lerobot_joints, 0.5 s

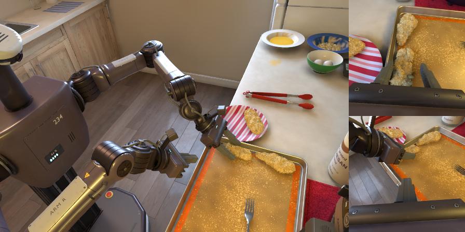R joints 90 23 -76 100 -54 -15 -75, 551 129 91, 45 65 -61, 82 -57 0, 0. L joints 100 60 -97 105 -54 -28 -52, 648 260 29, 75 0 -66, 0 -100 0, 58. Torso joints 609. Camera 745 -281 691, -37 64 -67, 90 43 -10
{"right_j1.pos": 90.4, "right_j2.pos": 23.4, "right_j3.pos": -76.1, "right_j4.pos": 99.5, "right_j5.pos": -54.0, "right_j6.pos": -14.7, "right_j7.pos": -74.7, "right_grip.pos": 0, "left_j1.pos": 100.4, "left_j2.pos": 59.6, "left_j3.pos": -96.5, "left_j4.pos": 105.0, "left_j5.pos": -54.3, "left_j6.pos": -27.8, "left_j7.pos": -52.4, "left_grip.pos": 53, "t1.pos": 608.5}

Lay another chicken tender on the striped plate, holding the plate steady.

{"right_j1.pos": 90.4, "right_j2.pos": 23.4, "right_j3.pos": -76.2, "right_j4.pos": 99.4, "right_j5.pos": -53.9, "right_j6.pos": -14.7, "right_j7.pos": -74.8, "right_grip.pos": 0, "left_j1.pos": 99.9, "left_j2.pos": 58.5, "left_j3.pos": -96.4, "left_j4.pos": 105.0, "left_j5.pos": -54.4, "left_j6.pos": -28.4, "left_j7.pos": -51.5, "left_grip.pos": 56, "t1.pos": 608.3}
